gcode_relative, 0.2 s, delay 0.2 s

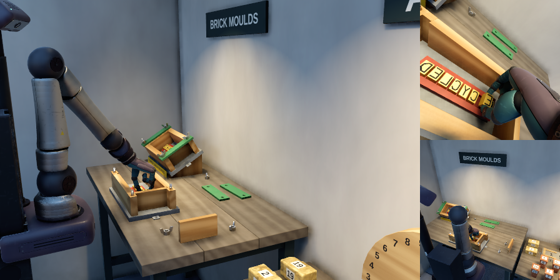R 376 128 67, 0 0 -100, 100 -6 0, 13, tips 15 27 124, 15 65 125, 7 45 63, -10 43 56, -22 42 51. Base. Camera -68 -1269 575, 45 87 -22, 89 -46 -2

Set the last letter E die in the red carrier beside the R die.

G91 G1 X0.3 Y0.8 Z-6.1 A0.1 B0.5 C0.0 S0.0
M100 (thumb) -0.6 1.4 -0.6
